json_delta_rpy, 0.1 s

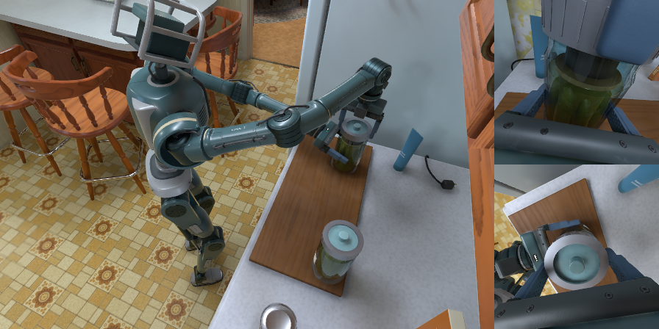R 599 -280 199, 0 0 -100, 66 -75 0, 95. L 602 -284 96, 61 -74 -27, -77 -64 0, 93. Base. Camera 53 -895 862, 18 64 -75, 96 -28 -1

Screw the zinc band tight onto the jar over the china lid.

{"right": {"position": {"x": -0.1, "y": 0.1, "z": -0.4}, "rotation": {"roll": 0.0, "pitch": 0.0, "yaw": -11.2}, "grip": 0.83}, "left": {"grip": 0.80}}
